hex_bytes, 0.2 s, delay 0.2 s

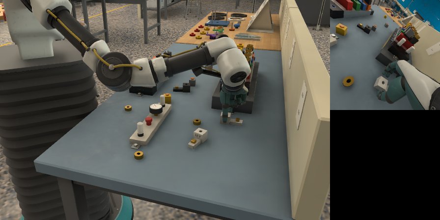R 196 448 841, 0 100 1, 31 0 95, 48, tips 15 15 125, 24 78 125, 6 78 125, -10 40 66, -21 39 59. Base. Camera 479, 0 46 89, 100 1 0

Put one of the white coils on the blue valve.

80080080080080080087180082D8018007DB8008007DC800800800800800800800800800800
